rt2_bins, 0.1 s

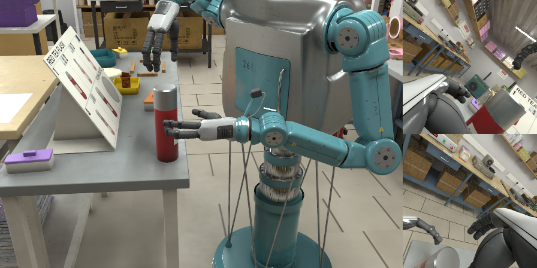R 435 -50 266, 0 0 -100, 92 40 0, 78, tips 15 0 124, 21 93 125, 4 93 125. L 423 -1 127, 17 -98 -2, -98 -17 0, 91, tips 15 6 124, 21 -101 125, 4 -99 125. Base. Camera 1007 736 537, -59 -68 -43, -75 66 0

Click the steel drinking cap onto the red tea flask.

0 128 128 129 128 128 128 47 128 128 128 128 128 128 128 128 128 127 135 128 128 128 128 14 128 128 128 128 128 128 128 128 128 128 128 128
